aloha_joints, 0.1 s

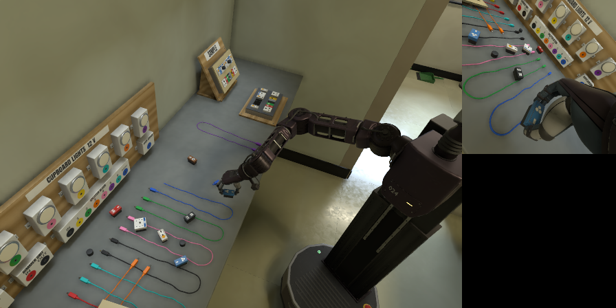R joints 56 67 -67 93 41 -67 73, 525 -405 117, 0 0 -100, 79 -62 0, 40, tips 12 11 104, 20 63 106, 5 63 105, -8 35 47, -18 35 43. Torso joints 742. Base. Camera 978 157 1026, -44 -57 -70, -84 53 10
[0.971, 1.175, -1.177, 1.628, 0.718, -1.166, 1.267, 0.49, 0.012, 0.011, 0.104, 0.020, 0.063, 0.106, 0.005, 0.063, 0.105, -0.008, 0.035, 0.047, -0.018, 0.035, 0.043, 0.742, 0.000, 0.000, 0.000]

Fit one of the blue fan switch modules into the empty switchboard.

[0.969, 1.178, -1.176, 1.624, 0.722, -1.159, 1.264, 0.31, 0.013, 0.023, 0.103, 0.019, 0.056, 0.104, 0.005, 0.058, 0.104, -0.008, 0.035, 0.047, -0.018, 0.035, 0.043, 0.742, -0.002, -0.023, -0.053]
